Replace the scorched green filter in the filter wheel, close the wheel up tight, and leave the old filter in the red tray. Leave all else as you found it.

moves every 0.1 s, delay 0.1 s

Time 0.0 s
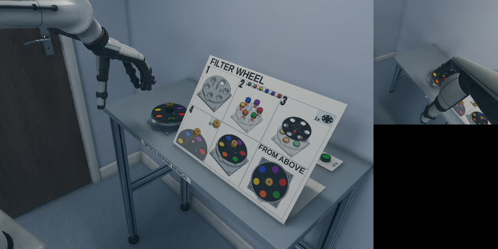C532 R451592451501600500554500584136t521485675i530648677m506649678r482650673l460647646e365526346

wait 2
Ri501500500m501500500r500485502l500497502
Ri503500500m502500500r501441491l502469509
Rm503500500r502417458l509424494
Ri502501500r503433425l510415454
Rr502471437l506449436
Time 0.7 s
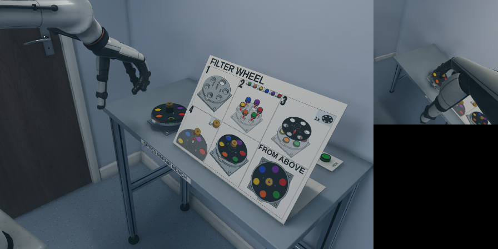C532 R451592451501600500554499584136t521484675i533649677m509649678r485557612l469556620e365526346

Rl501488453
R500500500r501500493l500502483
Rr501500497l501500495
R500497499l501500497
R500492499l501500497e500493500
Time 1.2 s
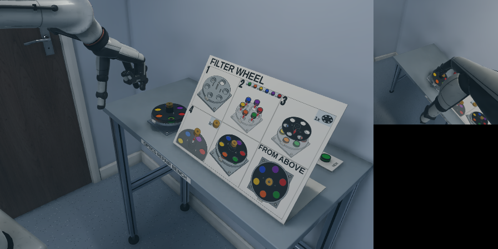C532 R451592451501600500554500584136t521484675i533648677m509649678r486557594l470554587e365526346

R500485499e500485500
R500479500l500501498e500480500
R500475500e500480500
R500475499e500480500
R500478499e500480500
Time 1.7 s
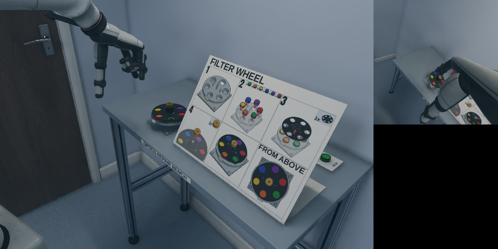C532 R451579451501600500554499584136t521484675i533648677m509649678r486557594l470555585e365516346

R500481499e500480500
R500480500e500479500
R500480500e500479500
R500479500e500479500
R500479499e500479500
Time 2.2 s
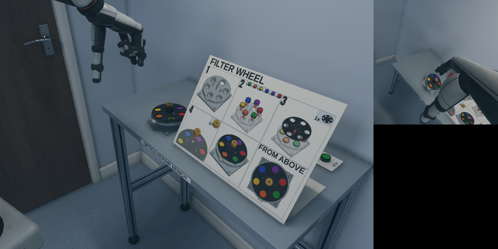C532 R451568451501600500554499584136t521484675i533648677m509649678r486557594l470555585e365505347

R500479499e500479500
R500480499e500479500
R500481499e500479500
R500485499e500479500
R500492500e500488500
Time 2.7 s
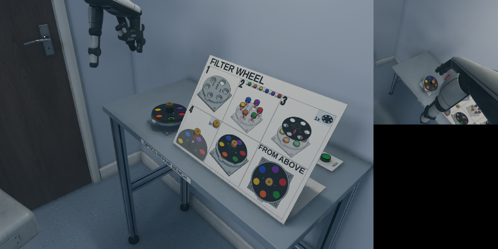C532 R451559451501600500554500584136t521484675i533648677m509649678r486557594l470555585e365493346

R500498500
hold
hold
hold
hold
B503497500
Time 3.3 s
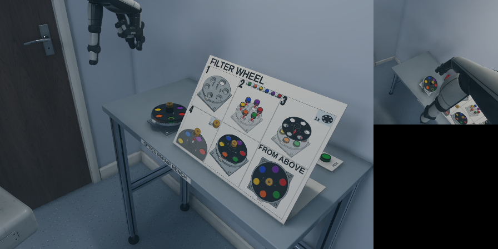C532 R451559451501600500554500584136t521484675i533648677m509649678r486557594l470555585e365493347

B510491500
B519482500
B528473500
B535467500
B541462500
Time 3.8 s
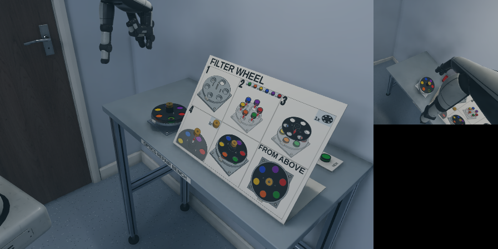C532 R464559454501600500554499584136t521484675i533648677m509649678r486557594l470555585e381493350

B545459499
B545458499
B544459500
B541462500
B536467500
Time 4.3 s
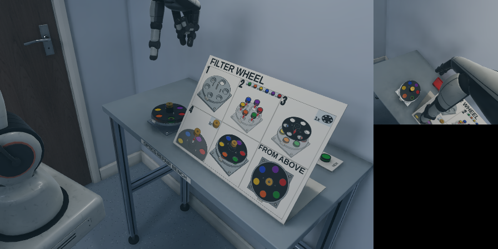C532 R499559462500600500554500584136t521484675i533648677m509649678r486557594l470555585e412493358

B528474500
B519482500
B510490500
hold
hold
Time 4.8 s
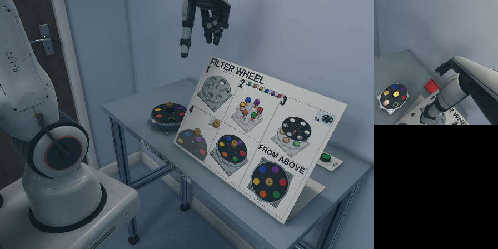C532 R511559465500600500554500584136t521484675i533648677m509649678r486557594l470555585e425493361

hold
hold
R499501500i501499500
R493506502500504500500t500506502i501494501m500494500
R486512504500508500500t500511501i500489500m500488500
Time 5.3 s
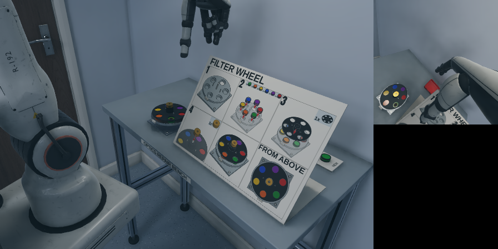C532 R510560465501600500555500584136t521484675i533644678m509649678r486557594l470555585e424493361

R480517506500512500500t500511501m500488500
R478520507500515500500t500511500i500496498m500488500
R477523507500518500500t500511500i500494499m500488500
R479523507500519500500t500511500i500489500m500488500
R481523507500520500500t500511500i500488500m500488500
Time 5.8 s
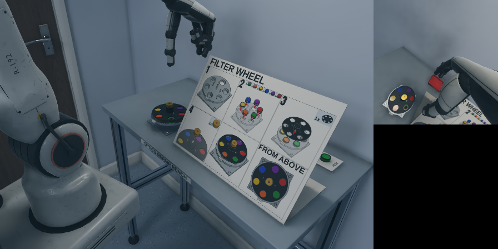C532 R498572469500600500578500562100t522505677i533628678m509626678r486557594l470555585e425493356

R482525506499522500500t500511500i500488500m500488500
R484527506499522500500t500510500i500488500m500488500
R486528505500522500500t500509500i500488500m500488500
R488529504500521500500t500510500i500488500m500488500
R490530503500520500500t500509500i500488500m500488500
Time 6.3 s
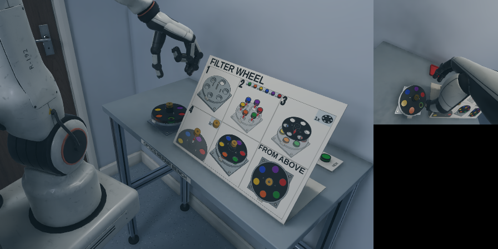C532 R490586472501600500597499525065t522521677i533608678m509607678r486557594l470555585e431492365

R493532502499518500500t500510500i500488500m500489500
R494532501499516501500t500510500i500495500m500495500
R497528500500511501500t500510500i500495500m500497500
R499522499500507500500t500510498i500493499m500493498r499501498l500500498
R500513499t500501500i500498500m500499500r499500500l501500500
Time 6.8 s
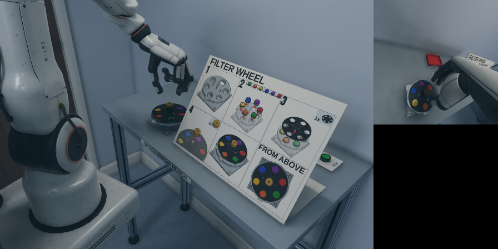C532 R487601473500600500600500500040t522535677i533597678m509596678r486557594l470555585e434492378

R500504499500501500500t500503500i500498500m500499500
Rt500499501i500502501m500503501r500500501
Ri500501500
hold
hold
R500499499
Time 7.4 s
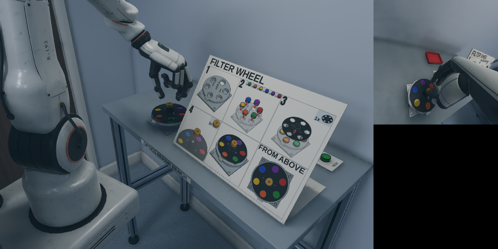C532 R487603473500600500600500498036t522537677i533595678m509595678r486557594l470555585e435493379

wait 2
R498504498500496501500
R496510497500492501500
R496515497500492500500
R498515499501494500500t500504500i500497500m500497500
R500513499501496500500t500506500i500495500m500495500
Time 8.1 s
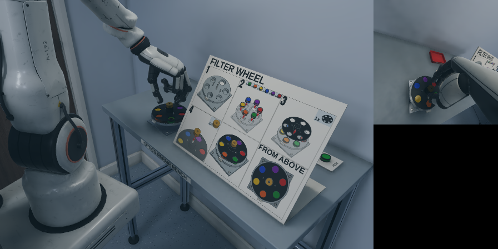C532 R485610473500600500600500510033t522540677i533593678m509594678r486557594l470555585e434492378

R500510499m500495500
R500505499t500505500i500495500m500495500
Rt500505500i500495500m500495500
Rt499505500i500495500m500495500
Rt499505500i500501500m500495500
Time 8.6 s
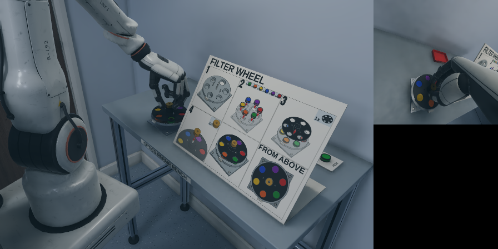C532 R486612473500600500599500511018t521548677i534588679m509585678r486557594l470555585e435493379

Rt500505500m500495500
Rt500500499m500495500
Rt501507498i500495499m500497499l500500499
Rt502520493i499488497m500491495r500501496l500501497
Rt503527491i498486496m499489494r500500496l501500496
R500499500500499500500r500500496l501501496
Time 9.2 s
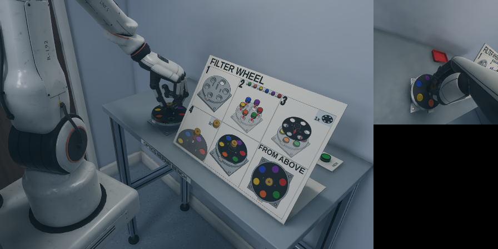C532 R486612473500600500599500510013t521550676i534588678m509581677r486557592l470556583e435493379

R500499500500492500500t503526490i497486495r500500496l501501496
R501499500500483500500t503529488i497483494m500493496r500500496
R501499500500477500500t503532487i497481493m500492496r500501496l500501497
R500499500501475500500t502533486i497479493r500501496l500501497
R500499501501475501500t500533486r500501496l500501497
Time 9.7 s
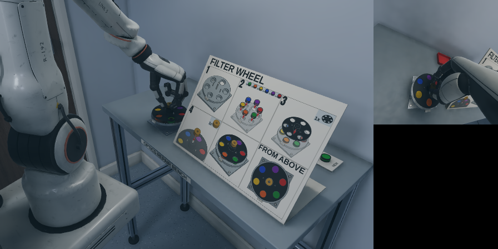C532 R485612472500600499592500540008t525553676i535590678m508575675r486558585l470558577e433492372

R500499501501475501500i496478492r500501496l500501497
R500498501501477500500t497531487i495477492m501495498l500501497
R500498501501480500500t495531487r499502498
R499498502501481500500
R499499502501482500500t492530487i496475491m500498499r499502499
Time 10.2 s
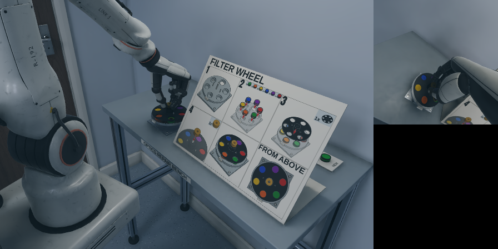C532 R486612471500600499569500573006t523555675i534592679m508573674r486560580l469559573e431492366

R498499502501484501500
R498498502500486501500t503528488i496473491r500501499
R498498502500487500500
R497498502500488500500i496473490m501500500
R497498502500487500500
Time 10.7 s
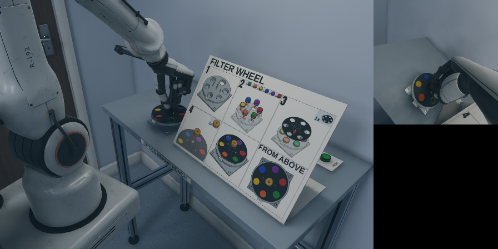C532 R486612471501600499549500587005t519556675i533592679m508572674r486561580l469559572e431492366

R497499502500487501500
R497499501500486501500
R496498501500485501500m500501500
R496498501500483501500
R495499500500482502500
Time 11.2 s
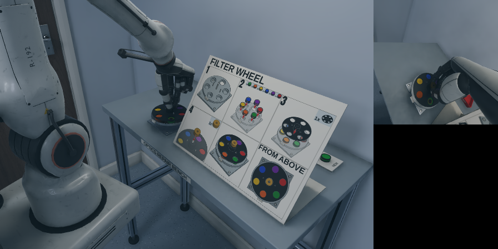C532 R487612472502600499523500597004t517557674i534591679m508574675r486561580l469559572e432492369

R495499500501481502500t507526489i496473490m501499500
R495498500501479502500
R494498500500485502500
Rt508527489i494472490m500496499
hold
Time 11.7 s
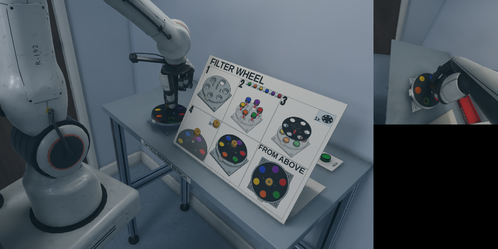C532 R488612472501600500497500600004t517557674i536590679m508575675r486561580l469559572e436492374

hold
Rt505516494i496484495m500498499
R493498499t501502500i500499500m501500500
R493497499t500499500i500501500m500501500
Rt500499500i500501500m500502500
R493497499t500498499i500501499m500502499
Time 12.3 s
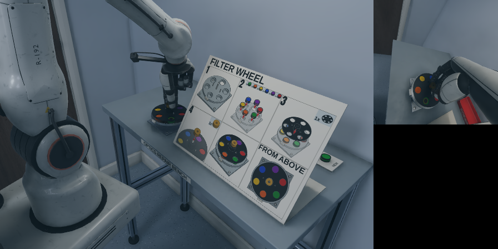C532 R488612472501600500497500600008t517555675i536593679m507576676r486561580l469559572e436492374

Rt500498499i500502499m501503499
Rt502490501i499506499m501513501r500498503l500499502
Rt503484502i499511499m502521501r500499505l500499505
Rt503485502i498508500m502520501r500499505l500498504
Rt502491501i498501500m502515500r500498509l501498507
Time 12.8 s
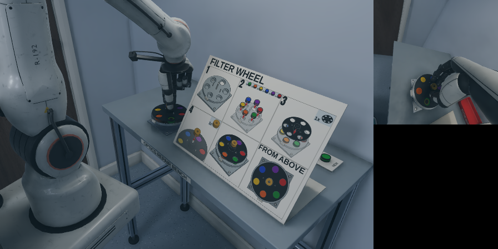C532 R486611472500600500497500600039t519540676i535603678m509598677r486559584l468558577e436492373

R500499500500501500500t502498500i499494500m500500501l501498506
R501500501500509500500t501500500i499492500m499493501r500499507l500501504
R501501502500517500500i500495500r500500503l501500502
R500501502500520500500m500496500l501500502
R500500502500519499500
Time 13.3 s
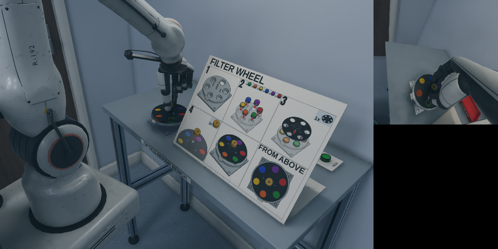C532 R486612473499600499521501598037t521537676i534595678m509596678r486557593l470556584e434492371

R500500502500517499500l501499501
R500500501500515499500
R500499500500513499500
R500499499500512499500
R499499499500512499500
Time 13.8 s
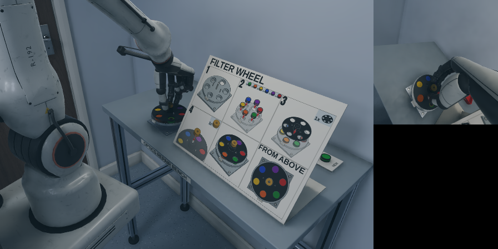C532 R486612473500600499544501590036t521537676i534595678m509595678r486557594l470555584e432492368

R499500500500511500500
R500499500500511500500
R500499500500512500500
R500499499500514499500
R500500499500515499500
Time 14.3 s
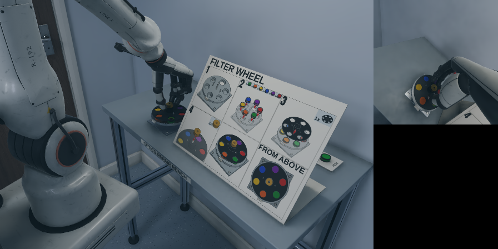C532 R486612473500600500564500577036t521537676i534595678m509595678r486557594l470555584e431492367

R500500499500517500500
R500500499499522500500
R500499499499527499500
R500499500500531499500
R500500499499536499500
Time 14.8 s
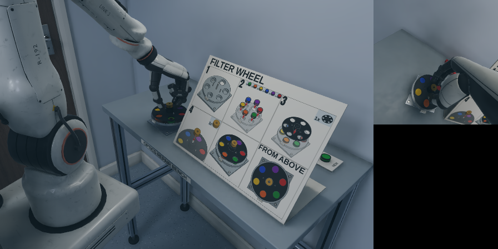C532 R486612473500600501591500541036t521537676i534595678m509595678r486557594l470555584e433492372

R500501499499539500500t500502500i500497500m500497500
R500501499499535500500t501504499m500497499
R500501499498527500500t501513497i499493498m499493497r500501496l500501497
R500501499498514500500t500503501i500496500m500495500r500500501l500500501
R499501499499504501500i500497500m500497501r500500501l500500501
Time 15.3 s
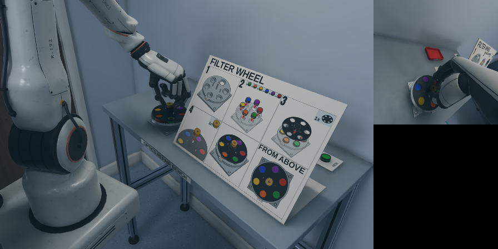C532 R486612473501600500599499488023t521544676i534589678m509589677r486557593l470556584e436494386

Rt500493502i500498501m500498502
Rt500495500i500496500m500496500
Ri500496500m500495500
Ri500495500m500495500
Ri500501500m500495500
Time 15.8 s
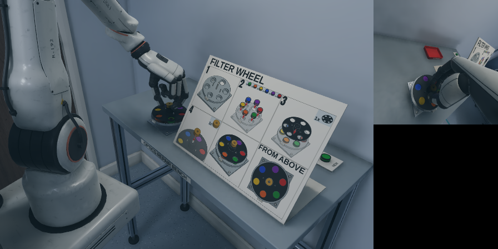C532 R486612473500600500599500488025t521538677i534586678m509583678r486557594l470556584e436494386

Ri500501500m500495500
Rm500498500
R500499499500498500500t501514497i499492498m500495497r500500498l500500499
R500499499500491500500t502527493i498485496m499489494r500500496l501500496
R499499499500483500500t504534488i497481493m499484491r500500496l501501496
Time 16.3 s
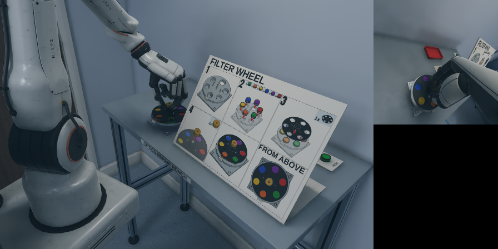C532 R486612473500600500600500494014t522546675i534584678m509579677r486557592l470556583e436493384

R499499499500478500500t503529489r500500496l501501496
R499499500501475500500t503529489i496481493m499485493r500500496l501501497
R499499500501475500500r500501496l501501497
R499499500501475500500r500501496l500501497
R499499500501473501500r499501496l500501497
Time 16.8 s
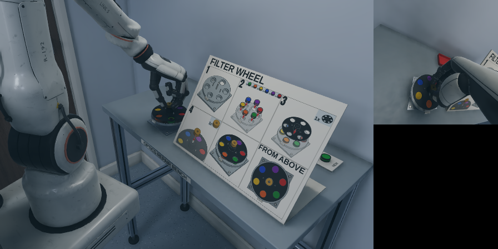C532 R486612473500600499593500538011t522548675i535583678m509578677r486558585l470558577e434492373

R499499500500470501500
R499499500501472501500r499501497l500501497
R498499500501478501500
R498499500501482500500r500502498l500501498
R498499500501484500500
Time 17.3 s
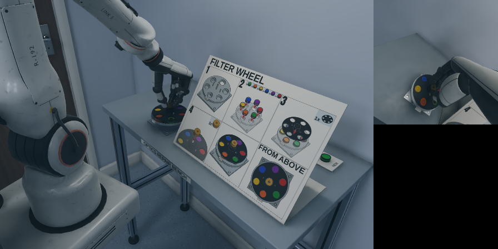C532 R487612473500600499566501575011t522548675i535583678m509578677r486559581l469559573e432492367

R499499500501486501500r500502498
R499499500501488501500
R499499500500489500500
R499499500500489500500
R499500500500488501500
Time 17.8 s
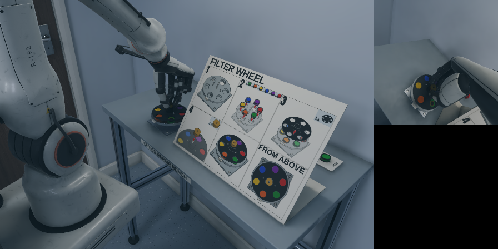C532 R487612473501600499544500590011t522548675i535583678m509578677r486561579l469560572e432492368

R499500499500487501500
R499499499500487501500
R499500500501487501500
R499500500501486501500
R499499499500490501500
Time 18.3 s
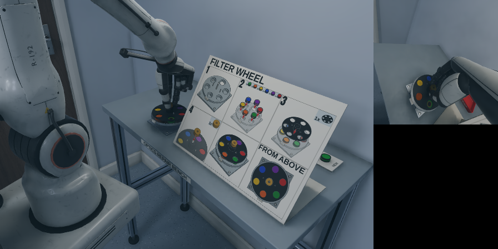C532 R487612474501600500522500598011t522548675i535583678m509578677r486561579l469560572e433492370

hold
hold
R500501502t503525491i496484494m499488494
R503502504t501511497i498493498m500495498
R510502507500502500500t500501500i500501500m500501500
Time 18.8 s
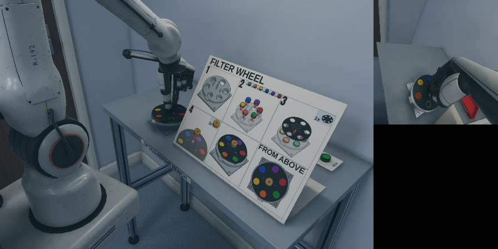C532 R487612474499600500519500598013t522544676i534581678m509576676r486561579l469560572e435492372

R516502510500503500500t500501499i501503500m500503500
R517501516500503499500t499503499i501503500m500505501
R511500519500503500500t501503499i500504501m500504501
R502499520501504500500t502501499i500505500m500505500r500500501l500500501
R495499518501504499500t503493500i499511500m500515501r500496504l500500504
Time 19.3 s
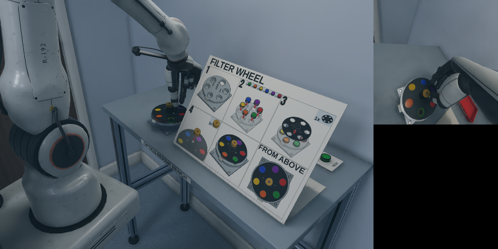C532 R493613482499600499524501597020t520543675i535587678m509582677r486561580l469560572e440493379

R488499512501504499500t502486501i499513500m500517501r500497509l501497507
R484499505501504499500t503485501r500499506l501497508
R483500495500504500500t505485502i500504500r500500504l501498506
R485501487500504501500t507483502r500500503l500500502
R491502481500504501500t507478503m500501500l501500502
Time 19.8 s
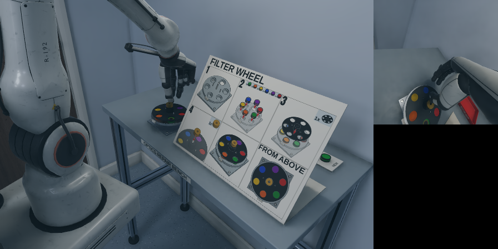C532 R486612484500600500531500595033t526545673i534599678m509599678r486557589l469557582e437492377

R498503478500504500500t503474504r500500503l501500502
R508502480500503499500t495474503r500500503
R515499489500503500500t495493501r500500503l500499501
R518500497500503500500t496510500l500499501
R517500504500503500500t497516500
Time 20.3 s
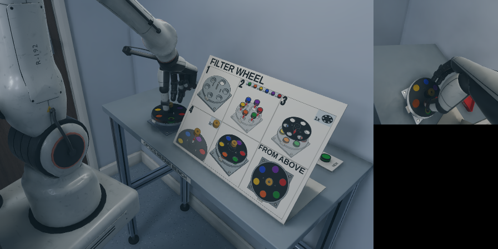C532 R492613478500600501536500593054t522524677i534599678m509599678r486557593l469555584e436492374

R512500509499503500500t498513499
R507499514500504500500t500508499
R499499515500504499500t501507499
R491499514500503499500t503506500
R485500507500503500500t503503500
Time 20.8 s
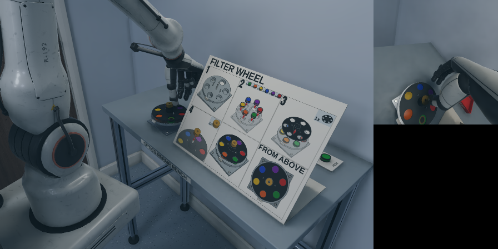C532 R493612485500600499542501591040t518538676i534599678m509599678r486557593l469555585e439493379

R483500500501504500500t506500500
R484500492501504500500t506496501
R487501485500503500500t505491502
R494501481500503500500t502487503
R502502479500503500500t497484503
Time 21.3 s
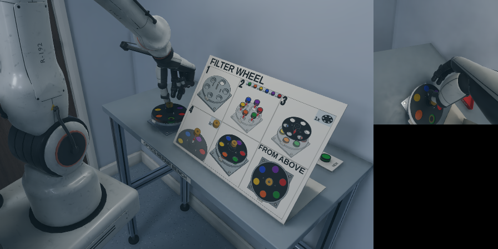C532 R487612482500600500547500588033t531545675i534599678m509599678r486557593l469555585e435492374

R511502482500503500500t491482502
R517501488499503500500t487486501
R519499498499503500500t487496500
R516500506500503500500t494502500
R510499512500503499500t500507499
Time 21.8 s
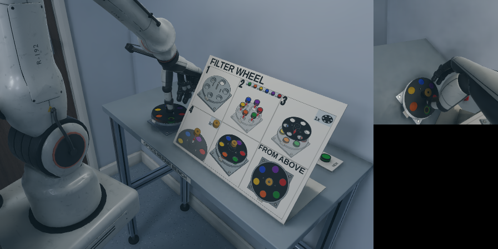C532 R495613479499600500553501585051t518527677i534599678m509599678r486557593l469555585e436492374

R504499514500503499500t503508499
R497499514500503499500
R490499511500503500500t505506500
R484499505501504500500t508504500
R482500498501504500500t509499501
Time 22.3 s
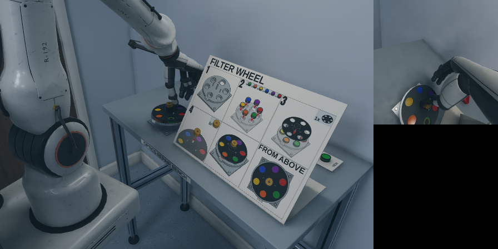C532 R493612485500600500557500582037t517541675i534599678m509599678r486557593l469555585e437492378

R484501489500504500500t509493502
R489501483500504500500t505489502
R497502479500503500500t500486502
R503502480500503500500t494485502
R505501487t490488502
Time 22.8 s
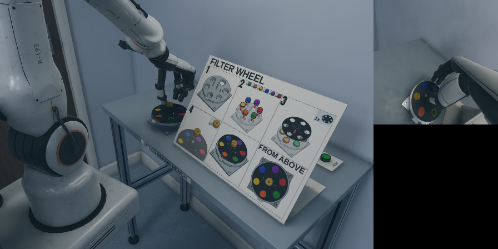C532 R489612478500600500563500578047t531531677i534599678m509599678r486557593l469555585e434492371

R503500494t489496501
Rt492501500
Rt497505499
R501499499t500506499
R508499498t502506499
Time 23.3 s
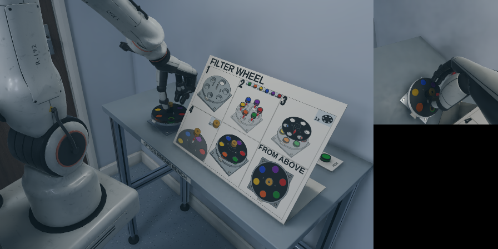C532 R490612476500600500563500578049t520529677i534599678m509599678r486557593l469555585e433492371

R514499498
R516499503t501507499
R515500509t501508499
R508499514t502508499
R501499516t503507499
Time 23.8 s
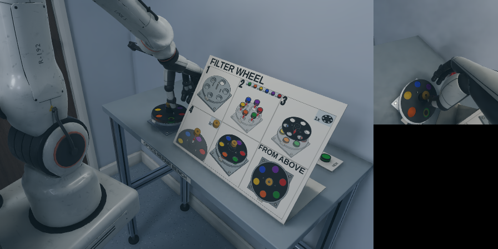C532 R496613479500600500563500578044t519533676i534599678m509599678r486557593l469555585e436492376

R493498515t504505499
R487500510t505502500
R483500502t506498501
R482500494t505494502
R486500487t504490502
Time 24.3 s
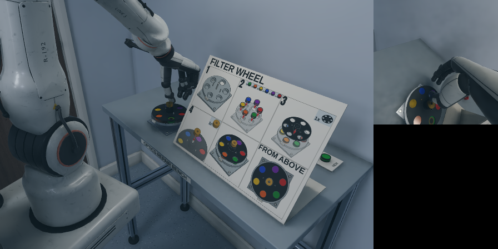C532 R490612483500600500563499578033t526545675i534599678m509599678r486557593l469555585e436492376

R492502482t500487502
R501502480t496485502
R508502481t491485502
R515501488t487490501
R518500496t488499500
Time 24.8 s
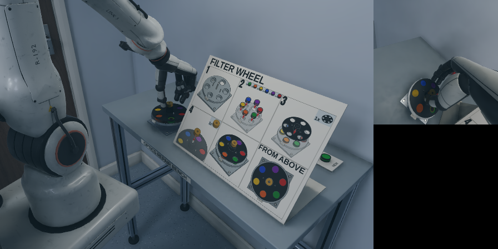C532 R491612476500600501563500578052t523526677i534599678m509599678r486557593l469555585e433492371

R516500505t493502500
R511500511t497504500
R504499515t502506500
R497499516t504506499
R490499519t507505499
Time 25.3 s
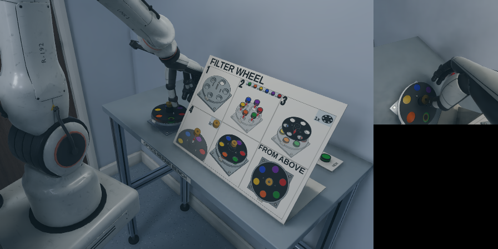C532 R496612482500600500563500578045t515532677i534599678m509599678r486557593l469555585e437492378

R485499520t508503500
R478500509t508499501
R476499493t501499500
R480498480t499499500
R488499473t498499500
